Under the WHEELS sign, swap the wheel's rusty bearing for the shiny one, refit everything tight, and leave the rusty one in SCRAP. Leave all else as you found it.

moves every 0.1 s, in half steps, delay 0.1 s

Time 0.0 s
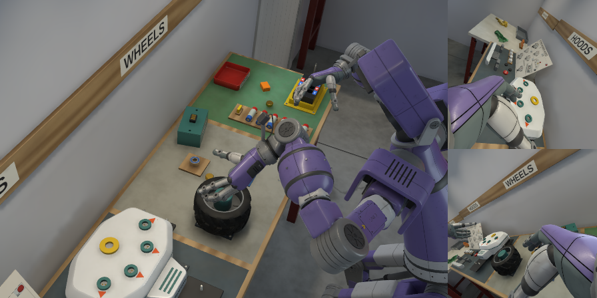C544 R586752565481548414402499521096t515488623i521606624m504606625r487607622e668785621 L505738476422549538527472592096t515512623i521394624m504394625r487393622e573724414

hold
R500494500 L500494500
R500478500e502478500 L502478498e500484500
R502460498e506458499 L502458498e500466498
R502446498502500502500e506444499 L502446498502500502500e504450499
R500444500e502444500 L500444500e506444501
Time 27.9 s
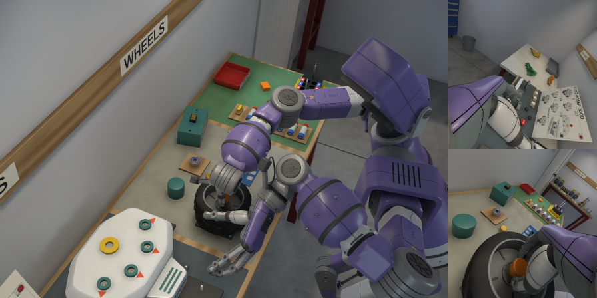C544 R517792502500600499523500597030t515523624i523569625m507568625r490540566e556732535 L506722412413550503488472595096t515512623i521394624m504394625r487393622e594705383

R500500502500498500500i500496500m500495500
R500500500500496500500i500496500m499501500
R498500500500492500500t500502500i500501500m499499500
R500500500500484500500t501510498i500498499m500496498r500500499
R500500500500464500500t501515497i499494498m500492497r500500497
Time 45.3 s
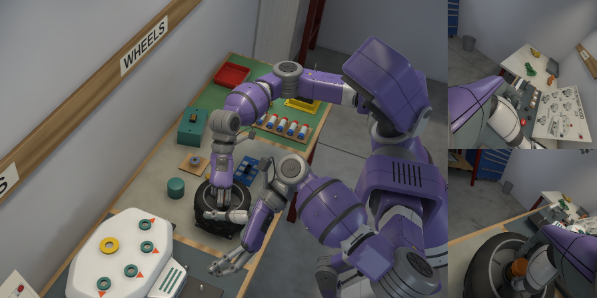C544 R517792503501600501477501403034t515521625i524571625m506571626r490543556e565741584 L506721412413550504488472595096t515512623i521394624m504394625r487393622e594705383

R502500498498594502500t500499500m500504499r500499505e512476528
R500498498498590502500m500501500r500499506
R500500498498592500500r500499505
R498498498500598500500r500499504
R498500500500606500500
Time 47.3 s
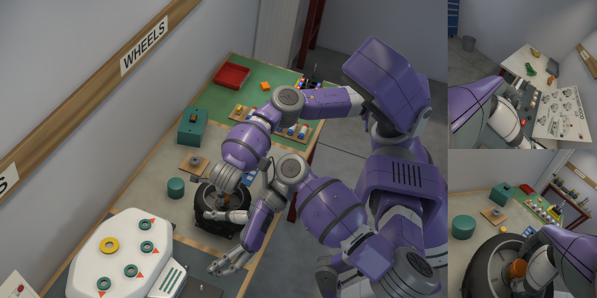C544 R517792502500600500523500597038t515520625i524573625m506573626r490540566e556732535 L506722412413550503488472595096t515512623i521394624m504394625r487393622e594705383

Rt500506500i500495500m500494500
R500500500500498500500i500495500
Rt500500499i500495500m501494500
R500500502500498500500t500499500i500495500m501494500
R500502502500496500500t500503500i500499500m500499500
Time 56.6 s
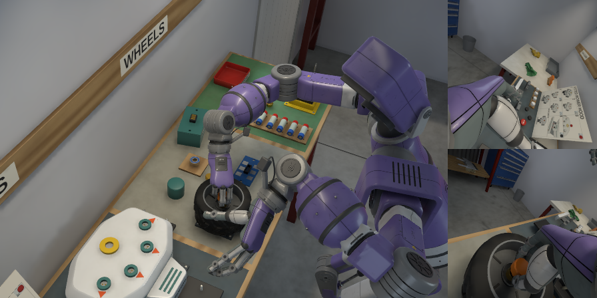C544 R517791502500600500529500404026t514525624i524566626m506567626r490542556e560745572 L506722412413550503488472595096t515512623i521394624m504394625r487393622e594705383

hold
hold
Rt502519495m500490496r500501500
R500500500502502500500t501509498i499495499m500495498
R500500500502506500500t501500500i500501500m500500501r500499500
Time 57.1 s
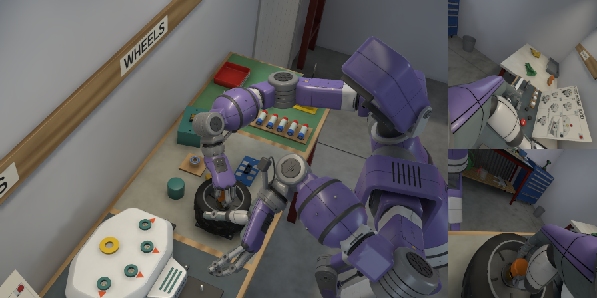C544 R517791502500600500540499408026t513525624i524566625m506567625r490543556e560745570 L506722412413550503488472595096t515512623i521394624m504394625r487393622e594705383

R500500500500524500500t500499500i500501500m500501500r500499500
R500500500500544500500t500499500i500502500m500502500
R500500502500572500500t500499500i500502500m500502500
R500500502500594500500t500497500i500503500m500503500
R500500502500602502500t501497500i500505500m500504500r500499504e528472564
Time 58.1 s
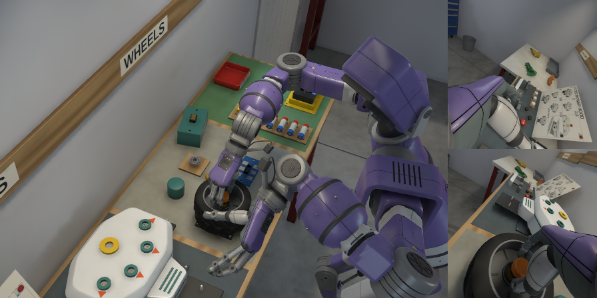C544 R518791502501600500428501430038t514520624i524573626m506573625r490540564e566740587 L506722412413550503488472595096t515512623i521394624m504394625r487393622e594705383

R498500500500608500500
R498500500500612500500r500500501
R498500500500614502500e465508415
R500500500502616500500
R500500498502616500500e469490395
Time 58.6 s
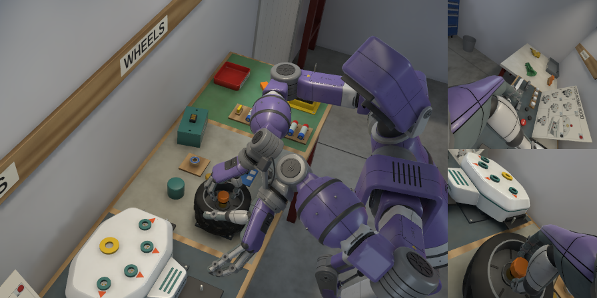C544 R517791502500600499401500517038t515520624i523573626m506573625r490540566e559743570 L506722412413550503488472595096t515512623i521394624m504394625r487393622e594705383

R502502498502616498500e474460394
R500498500502614498500e481446399
R500498502502616498500e490472404
R500500500502612500500e498480411
R502500500502614500500e502472411
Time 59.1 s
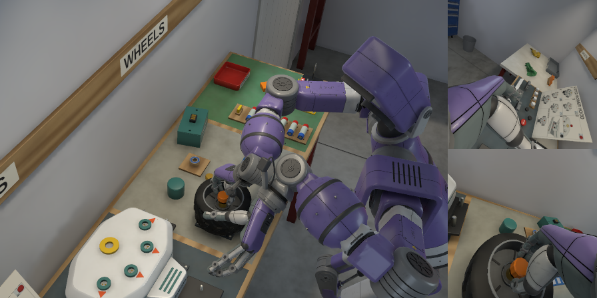C544 R517791502500600500462501592038t515520624i523573626m506573625r490540566e555735545 L506722412413550503488472595096t515512623i521394624m504394625r487393622e594705383

R500498500502608500500e508470422
R500496500500572500500
R500498500500530500500e505492480
hold
hold
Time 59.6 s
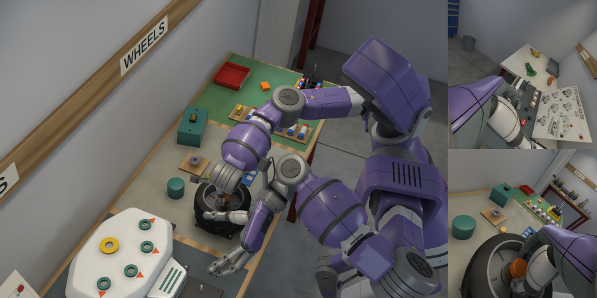C544 R518791502500600500523500597038t515520624i523573626m506573625r490540566e556731534 L506722412413550503488472595096t515512623i521394624m504394625r487393622e594705383

R498502500t500502500i500497500m500498500
R498502500498498500500t500505500i500494500m500495500
R498502500i500494500
R500502500500498502500t500505500i500494500m500495500
R500500502500496502500t500499500i500494500m500495500
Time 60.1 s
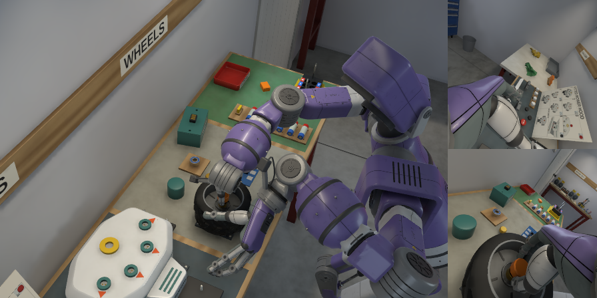C544 R517791502500600499522500597030t515523625i523568626m506568625r490540566e556731535 L506722412413550503488472595096t515512623i521394624m504394625r487393622e594705383

R500500502500496500500i500499499m500495500
R500500500500492498500t501507499i500496499m500499500
R500502498500484500500t501516496i499494498m500497498r500500497e499504510
R500500500500464500500t501518496i499492498m500496498
R500500500500442500500t501515497m500495498r500500497e495504538
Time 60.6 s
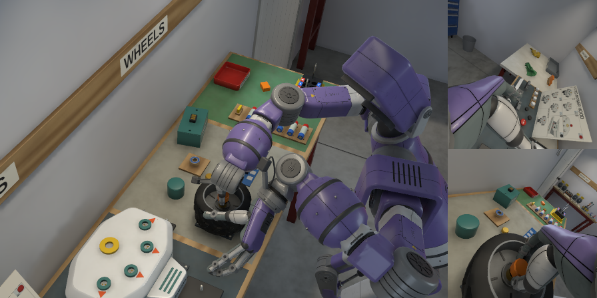C544 R517791502500600500513500599027t515525624i524566626m506566625r490540564e556731537 L506722412413550503488472595096t515512623i521394624m504394625r487393622e594705383

R500500502500412500500r500500497e494504560
R500500502500392500500t501516496i499491498m500494498r500500497e497504580
R500500500500380500500t501517495r500500497e502504595
R500500500500378500500t500519495i499490497m500493497r500500497
R500500500498378500500t500520494i498489496
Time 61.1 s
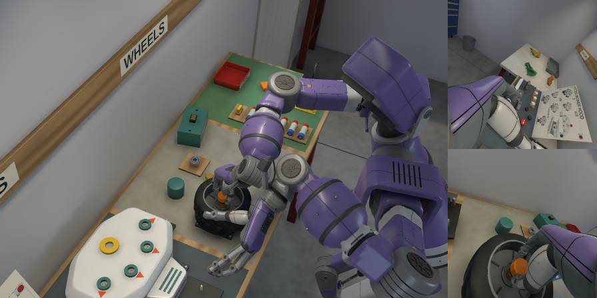C544 R517791502500600500434500575026t516525624i524566626m506566625r490540560e556731557 L506722412413550504488472595096t515512623i521394624m504394625r487393622e594706383

R500500500498376500500m500492497r500501498
R500500500500378500500i498489497
R500500500500380500500r500501499e536490595
R500500500498386500500
R500500500498392500500t501519495i498488497r500501499
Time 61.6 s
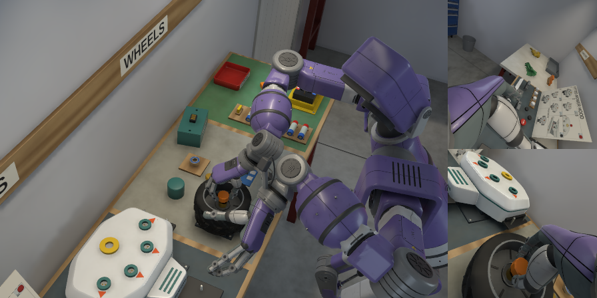C544 R517791502500600501401500487026t515526624i524567626m506566625r490541557e561729578 L506722412413550504488472595096t515512623i521394624m504394625r487393622e594705383

R500500500498402500500e521492539
R500500500498412500500
R500500500498420498500r499501499
R500500500498418498500
R498498500500418500500e492570485
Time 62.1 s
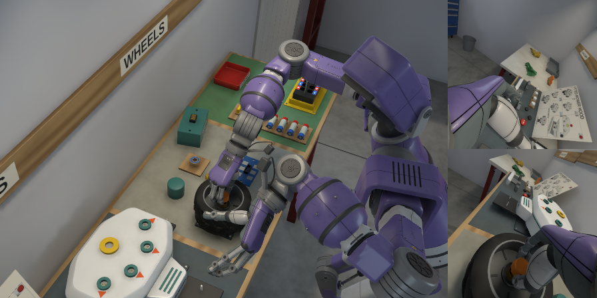C544 R517791502500600500449500414026t514526624i524566626m506567625r490543556e566730586 L506722412413550504488472595096t515512623i521394624m504394625r487393622e594705383

R498496500500416500500e490594470
R500498500500406500500
R500498500500392500500
R500496498500410502500
R500496498500452500500t504519494m500491496
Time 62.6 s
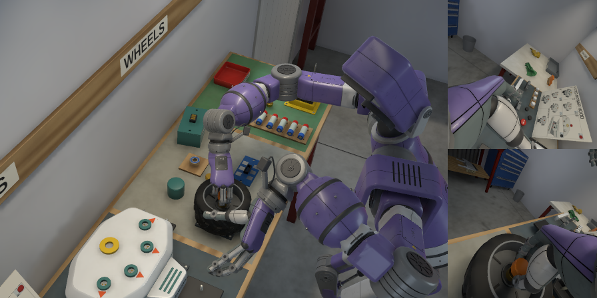C544 R517790502500600499529499404026t514526624i524566626m506567625r489543555e560744572 L506722412413550503488472595096t515512623i521394624m504394625r487393622e594705383

hold
hold
hold
hold
R500492500 Lt500497501i500503501m500503500r500503500
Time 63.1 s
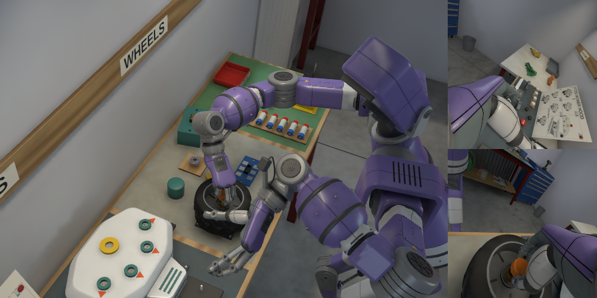C544 R517790502500600500540500408026t515525624i524566626m506566624r489543555e560744570 L506722412413550503488472595096t515512623i521394624m504394625r487393622e594705383

R500484500 Lt500492501i500508501m500509500r500509500
R500474502 Lt500488501i500511501m500512500r500512500
R500468502 Lt500488500i500512500m500512500r500512500
R500462502500502500500 Lt500489500i500511500m500512500r500512500
R501464508500506500500 Lt500488500i500511500m500512500r500512500
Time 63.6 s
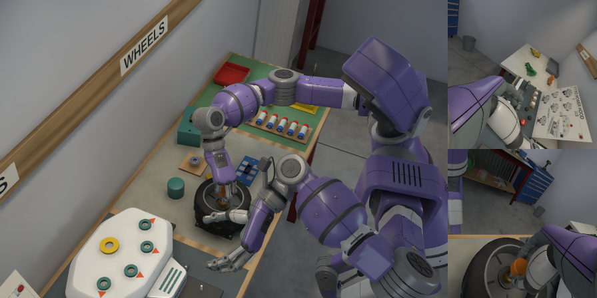C544 R517784502500600500540500408026t515525624i524566626m506566624r489543555e559741571 L506722412413550503488472595075t515498624i521409626m504408625r488408622e594705383

R503468535500520500500 Lt500492500i500503500m500502500r500506500
R505474567500536500500 L500502502t501474497i500513499m500506499r500504500
R507486598500552500500e554494612 L500506512500506500500t500498500i500504500m500504500r500503500
R509498618500566500500e574494627 L501516526498512498500t501486498i500510499m500508499r500502500
R510506626498572500500e589496623 L500532546498524498500t499510501i500497500m500501500
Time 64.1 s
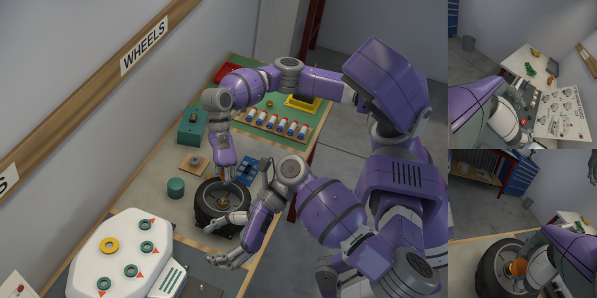C544 R518778514500600500518500402026t515525624i524566626m506566624r489543555e565739585 L505722412413550505489472595042t516478624i521422625m504418625r488418622e594706382

R510504626498570500500e593496605 L499546566496536497500
R511508629500572498500e599494594 L497562584497546496500m500498501
R512508625500570498500e598492580 L498568595497552496500
R511506629500572500500e600490568 L497572602497556494500
R510510624500568500500e596492555 L497572602497556494500
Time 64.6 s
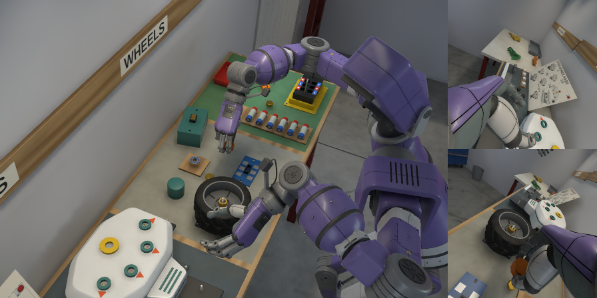C544 R521780550500600500450500413026t515525624i524566626m506566624r489543555e594737615 L505737434422553534524475594053t515487625i521420625m504419625r488418622e591711382

R508530608500560500500 L495570602497556496500
R507558588500548498500 L494574604497556496500
R504578549500528500500 L493570602497554496500
R501592520502512500500 L493572602497554494500e445486531
R500600502 L493570600497554494500e437500536
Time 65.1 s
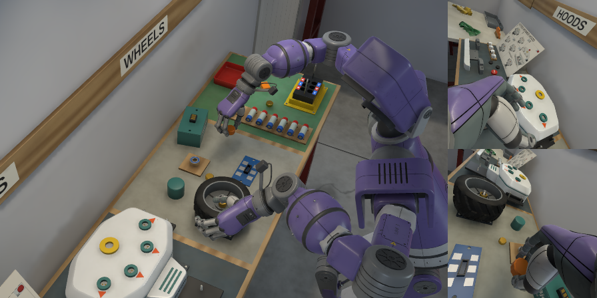C544 R523793571500600499420499441026t515525624i524566626m506566624r489543555e607741621 L505755461449558563564476573053t515487625i521420625m504419626r488418622e581706387

R498598498 L491570600499552496500e431514537
R498576498t501520495m500492498 L490566589498542498500e431524537
R500554500 L490566579498530498500e430538539
R500532500 L489562569498520498500e434548540
R500520500 L488556559500512500500e445546533
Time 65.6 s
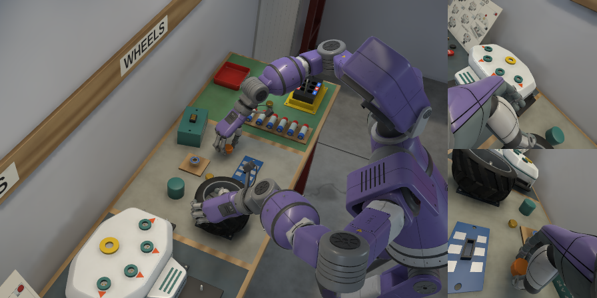C544 R523812571500600500419500441026t514525624i524566626m506566625r489543555e605747619 L504773485477561576585474546053t515487625i521420625m504419626r488418622e563713397

L488546545502506500500e455540534
L490532531
R500500500 L494518515500500500500
L499508506
hold
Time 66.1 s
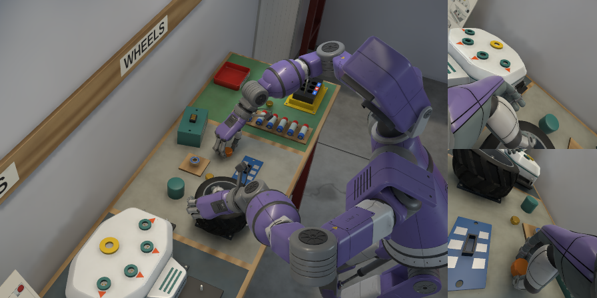C544 R523814571500600500419500441026t514525624i524566626m506566625r489543555e605747619 L502782493480561577587474543053t515487625i521420625m504419626r488418622e556718403

Rt504520494m500491496
Rt503515496i499491497m500493497
Rt501505499i500497499m500498499
Rt499500500i500501500m500501500
Rt499499500i499501500m500502500
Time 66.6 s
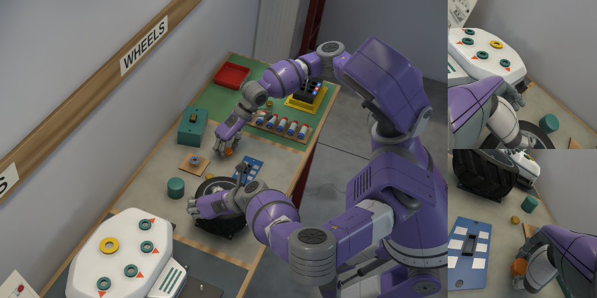C544 R523814571500600500419500441027t515524624i524566626m507567625r489543555e605747619 L502782493480561577587474543053t515487625i521420625m504419626r488418622e556718403

Rt499499500i499502500m500502500
Rt500498500i500502500m500502500
Rt500495500i500507500m500506500r500499502
Rt501492500i500509500m500508500r500499505
Rt501495500i500506500r501497506
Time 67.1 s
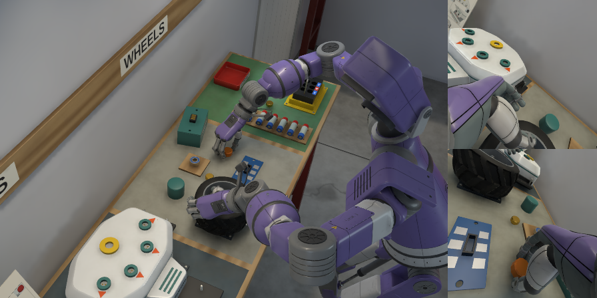C544 R523814571500600500419500441034t514521624i524571626m507571625r489543556e605747619 L502782493480561577587474543053t515487625i521420625m504419626r488418622e556718403

Rr501498506
Rr500499505
Rr500500504
L500502500
R500492500 L500516500
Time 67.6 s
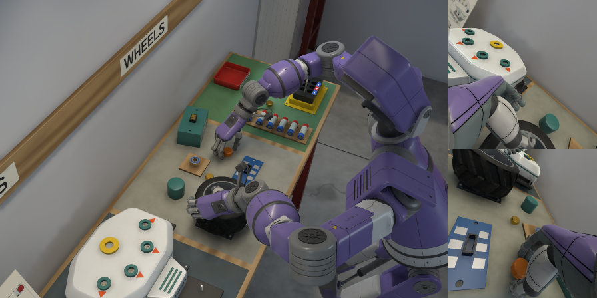C544 R523814571500600500419500441046t515516624i524577626m507577625r490540565e605747619 L502782493480561577587474543053t515487625i521420625m504419626r488418622e556718403

R500482500 L498532500
R500470500 L498546500
R500464500 L500552500
R500460500 L500548500
R500456500 L500542500
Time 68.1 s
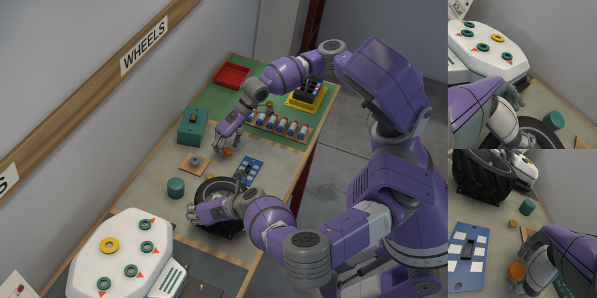C544 R523809571500600500419500441046t515516624i524577626m507577625r490540566e606746619 L502790493480561577587474543053t515487625i521420625m504419626r488418622e554723404

R500436500 L500532500
R500416500498502500500 L500526500
R497400492490508499500e505462507 L500514500
R494406483480516495500
R490420472469526494500 L500500500
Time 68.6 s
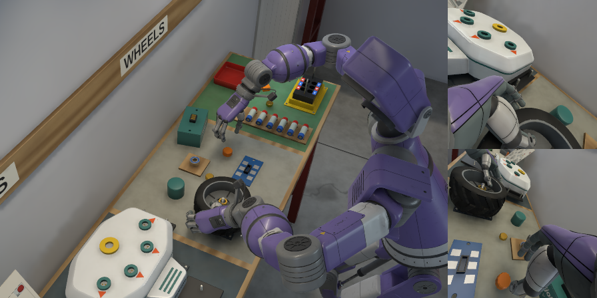C544 R522789570500600496417498444046t515516624i524577626m507577625r490540566e607738621 L502798494480561577587474543053t515487625i521420625m504419626r488418622e553728405

R487440462459534493500
R485460458453538490500
R485472458453538490500
R485480458451540491500
R487484458453540492500
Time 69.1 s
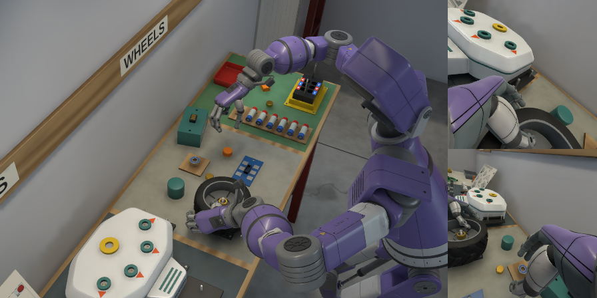C544 R519775559501591460404490474046t515516624i524577626m507577625r490540566e607739621 L502798494480561577587474543053t515487625i521420625m504419626r488418622e553728405

R490484456453538492500
R488484456453538492500
R487484458453538492500
R489486458455536490500
R494488467465528493500e496510497
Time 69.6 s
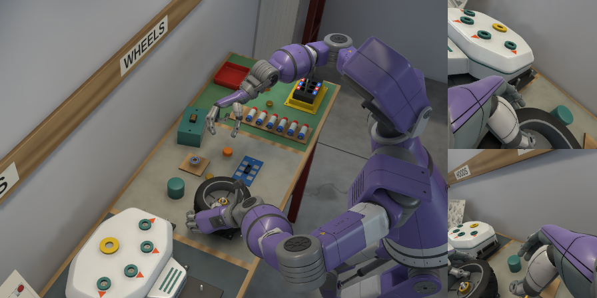C544 R515770547487568428401494512046t515516624i524577626m507577625r490540566e608742621 L502798494480561577587474543053t515487625i521420625m504419626r488418622e553728405

R495492477476520495500
R497496490488510498500
R499498496494504499500
hold
hold
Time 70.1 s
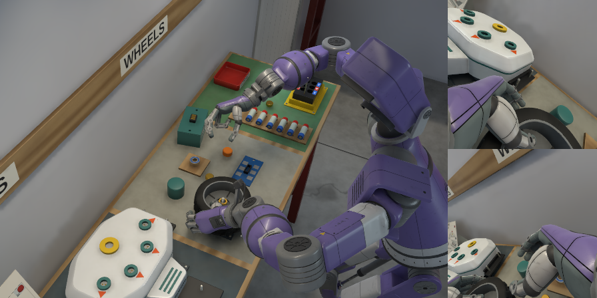C544 R514768542480557420403500524046t515516624i524577626m507577625r490540566e608743621 L502798494480561577587474543053t515487625i521420625m504419626r488418622e553728405

hold
Rt500497501i499505501m499495498
Rt500489501i497514501m498480487
Rt500479500i494522499m499472472
Rt501477498i494522497m501474459
Rt500483497i494514497m502488466
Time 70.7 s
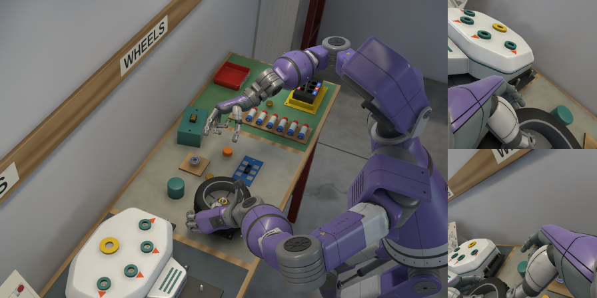C544 R514768542480557420403500524062t515496625i518599625m505547595r490540566e608743621 L502798494480561577587474543053t515487625i521420625m504419626r488418622e553728405

Ri497506498m501496484
Rm500499494
Rm500500496
hold
hold
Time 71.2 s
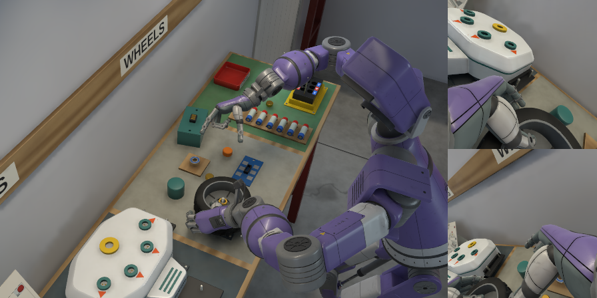C544 R514768542480557420403500524071t515488623i515605623m506544574r490540566e608743621 L502798494480561577587474543053t515487625i521420625m504419626r488418622e553728405

hold
Rt501504501i500496501 Lt500498500i500501500m500501500r500501500
Rt500513502i499487502 Lt500494500i500505500m500505500r500505500
Rt500517502i500482502 Lm500505500
Rt500514501i500485501 Lt500495500i500505500m500505500r500505500
Rt500511500i500489500 Lt500496500i500505500m500505500r500505500
Rt500510500i500496500 Lt500496500i500505500m500505500r500505500
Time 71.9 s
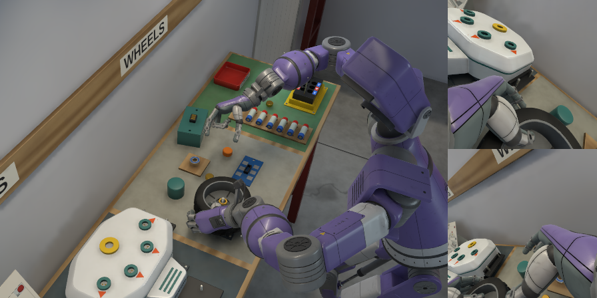C544 R514768542480557420403500524044t515505625i515586626m506544574r490540566e608743621 L502798494480561577587474543041t515481625i521425625m504425626r488424622e553728405

Rt500505500i500496500 Lt500496500i500505500m500505500r500505500
Rt500503500i500497500 Lt500495500i500505500m500501500r500505500
Lt500500499i500505500r500505500
Rt500498500i500499500 Li500505500r500500499
Rt500500499i500498500 Lt500501500i500502500r500499499
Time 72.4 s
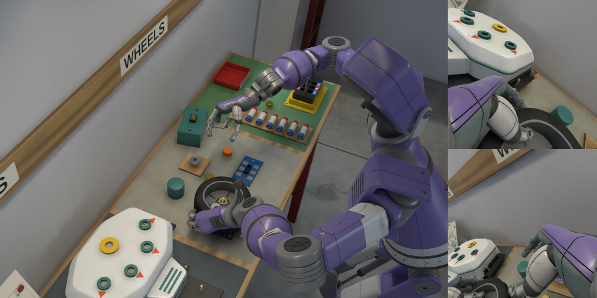C544 R514768542480557420403500524035t515512625i515580626m506544574r490540566e608743621 L502798493480561577587474543032t515478624i521433626m504428626r487429622e553728405

Rt501509499i501490499m500500498r500500499 Lt501483497i500507498m500506498r500503499
Rt500502500i500500499m500499500r500500501 Lt504462486i499520493m500512496r500505499
Ri500503500m500500501r500500501 Lt507449471i499531485m500518493r501508498
Rm500500501 Lt507452471i499533484m501520492r501510498
Lt508452471i499535483m501521492
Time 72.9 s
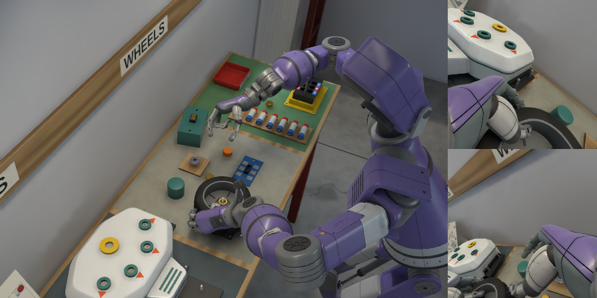C544 R514768542480557420403500524031t515515624i515579625m506543574r490540567e608743621 L502798494480561577587475543023t514470623i520434625m503429625r488430621e552728405

hold
Lr501510497
hold
L500492498
L500482498
L500474498
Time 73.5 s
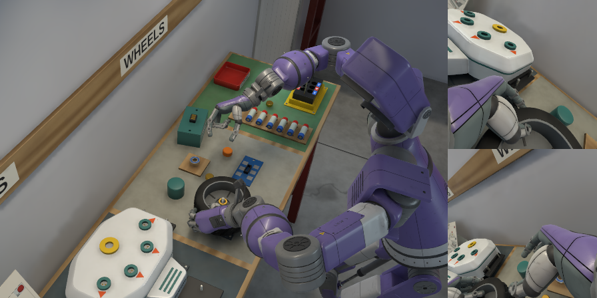C544 R514768542480557420403500524033t515514625i515580625m506544574r490540567e608743621 L502798494480561576587475543023t514470623i521435625m503430625r488430621e552728405

L500468498502502498500
L503460496
L501458496
L501446496
L503434496
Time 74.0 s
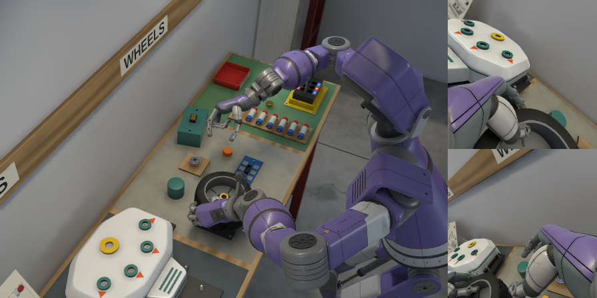C544 R514768542480557420403500524033t515514625i515580625m506544574r490540567e608743621 L502790494479561576587476543023t512470623i521435625m504429626r488429622e554724404

L503418496t512452470i498533484m501521491r500511497e524458483
L503412492e529466478
R505508493 L508426467
R508518485 L516452427
R519532466 L523476398
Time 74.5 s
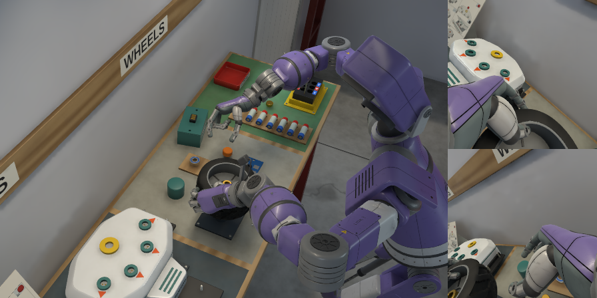C544 R515770541480557420403500524033t515514625i515580625m506544574r490540567e607744620 L503771486480561576587475543023t512471623i522436625m504430626r488428622e565716395

R527546447 L527488387t514451469i498531484
R531560435 L527494387
R529566433 L527496389
R521566434 L524496394
R510558441502500500500 L524498408
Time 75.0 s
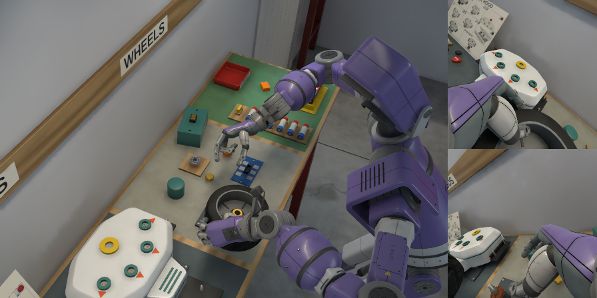C544 R521784526480557420403500524033t515514625i515580625m506544574r490540567e604758615 L510769458480561577587475542023t511471623i520436625m504430625r487428621e594735377

R501552450 L518498428
R495544459 L512496453
R494538467e481530475 L505496476t516450469
R493530473
R496518483 L500498498
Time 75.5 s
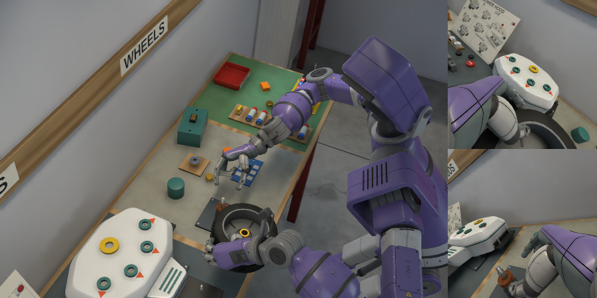C544 R520795515480558421403500524033t515514625i515580625m506544574r490540567e599768608 L513769447480561577587475542023t512471623i520436625m504430625r487429621e605745376

hold
hold
hold
R499506492 L500498500503500494500
R496512483
R493518475
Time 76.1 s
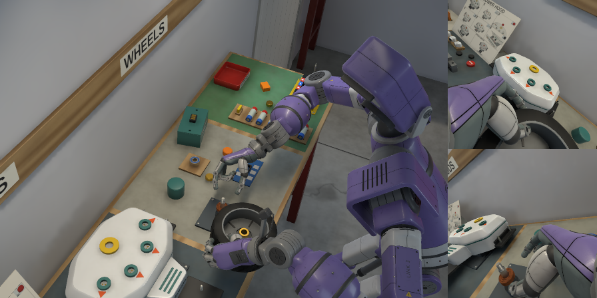C544 R520797513480558421403500524033t515514625i515580625m506544574r490540567e598770606 L513769447481561577587474542023t513471623i520436625m504430625r487429621e605745376

R492520471
R494522467 L502496500
R494522469498500500500
R495520473
R495514479
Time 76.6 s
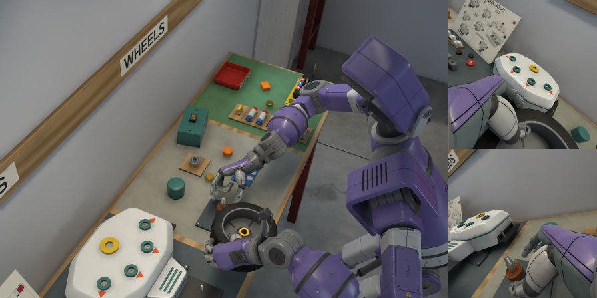C544 R518803506480557420403500524033t515514625i515580625m506544574r490540567e595777599 L513769447481561577587474542023t513471623i520436625m504430625r487429621e605745376

R498508488
Lt516450469
hold
hold
hold
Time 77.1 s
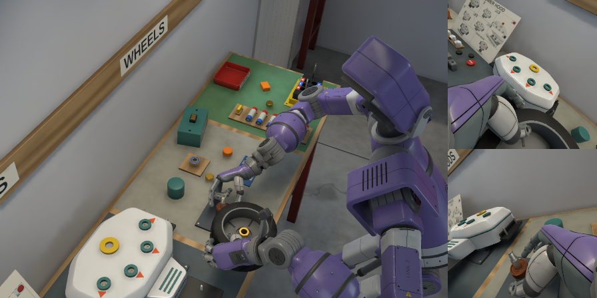C544 R518804504480557420403500524033t515514625i515580625m506544574r490540567e594778598 L513769447481561577587474542023t514471623i520435625m504430625r487430621e605745376

R500500500t500504500i500497500
Rt500506500i500495500
Rt500506500i500495500
Rt500505500i500495500
Rt500504500i500495500
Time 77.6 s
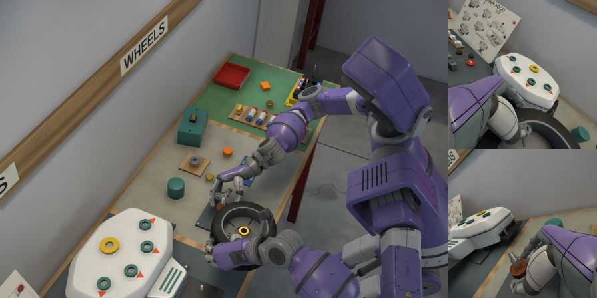C544 R518804504480557420403500524025t515519625i515575625m506544574r490540567e594778598 L513769447481561577587474542023t514471623i520435625m504430625r487430621e605745376

Rt500504500i500495500
Rt500504500i500495500
Rt500505500i500495500
Rt500506499i500494499r500500499
Rt502521494i503479494m500500497r500500497
Rt503534487i505467486
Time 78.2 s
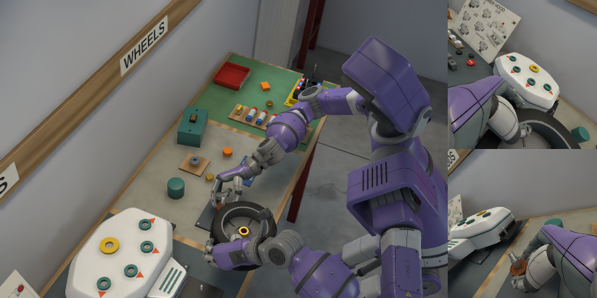C544 R518804504480557420403500524017t515524625i515569626m506544574r490540566e594778598 L513769447481561577587474542023t514471623i520435625m504430625r487430621e605745376

Rt504538484i506463483m500500497r500500497
Rt504538483i505462482m500500497r500500497
Rm500500497r500500497
R500500500500502500500i506462482m500500497r500500497
R502500500502510500500m500500497r500500497
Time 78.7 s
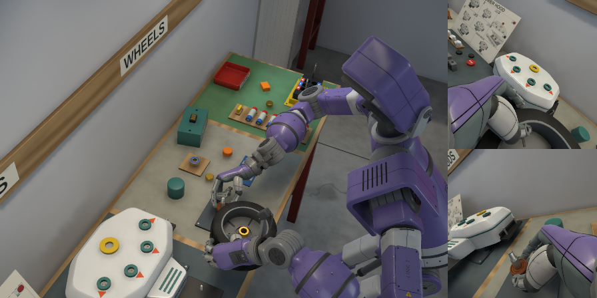C544 R518804504480557420403500524015t515526624i516568625m506544569r490540561e594778598 L513769447481561577587474542023t514471623i520435625m504430625r487430621e605745376

R504498501502518500500e506520487
R504496501500524500500m500500497r500501498 Lr500511496
R504494499500524500500
R502490498500516500500
R502484500m500501498r500501499
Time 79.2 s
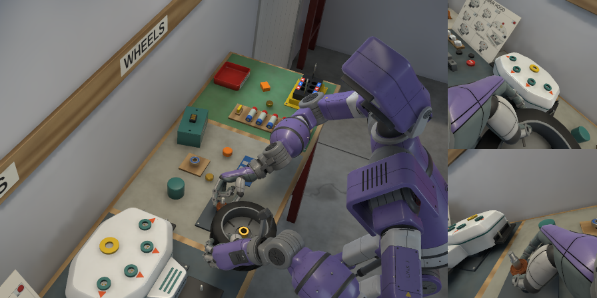C544 R518804503469558424407500538015t515526624i515568625m507544565r490541558e596783594 L513769447481561577587474542023t514471623i520435625m504430625r487431621e605745376

R502480500
R500474500
R500464500r500501499
R500452502e481476508
R502448502e479474509
